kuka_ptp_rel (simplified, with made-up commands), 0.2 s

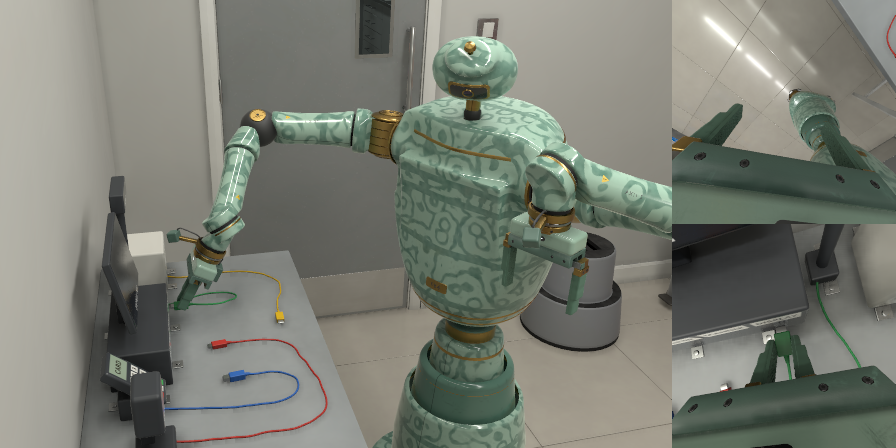R joints 105 50 -125 92 -138 63 -109, 590 -374 53, 43 -24 -87, -48 -87 0, 21. L joints 138 79 -103 125 162 -136 99, 347 358 304, 0 0 -100, 0 -100 0, 110. Torso joints 310. Camera 1269 851 886, -62 -66 -42, -73 68 1

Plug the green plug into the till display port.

R: PTP_REL {A1 -0.29, A2 -0.45, A3 0.25, A4 -1.42, A5 0.89, A6 -0.54, A7 -0.87}
R: GRIP(11.0)
